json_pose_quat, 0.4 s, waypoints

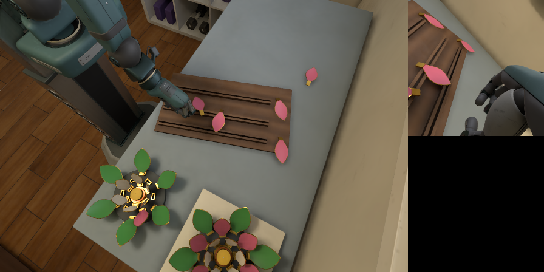R 464 -29 141, 2 -6 -100, 100 -2 2, 12, tips 17 27 106, 17 66 107, 6 43 74. Base. Camera 701 -266 710, -21 32 -92, 89 46 -4
{"arm": {"position": [0.464, -0.029, 0.141], "rotation": [0.029, 0.714, 0.699, -0.014], "gripper": 0.012, "thumb": [0.017, 0.027, 0.106], "index": [0.017, 0.066, 0.107], "middle": [0.006, 0.043, 0.074]}, "base": [0.000, 0.000, 0.000]}

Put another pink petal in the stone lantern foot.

{"arm": {"position": [0.492, 0.041, 0.099], "rotation": [0.228, 0.434, 0.867, -0.086], "gripper": 0.013, "thumb": [0.017, 0.026, 0.106]}}
